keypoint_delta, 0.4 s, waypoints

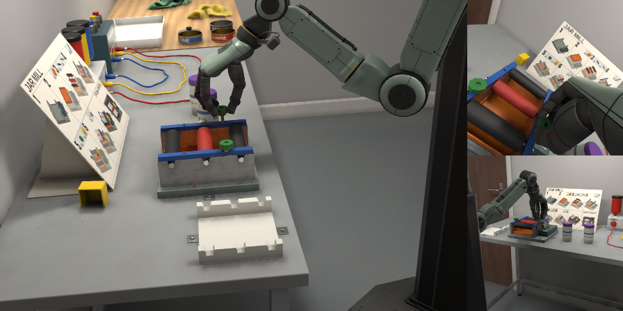R -56 513 1271, -2 100 1, -100 -2 -8, 21, tips 19 36 148, 28 75 150, 5 77 150, -16 70 145. Base. Camera 646, -2 45 89, 100 5 0

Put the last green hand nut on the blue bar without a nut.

R501504502485500498516500500t501515496i499490497m501492497 B500500500
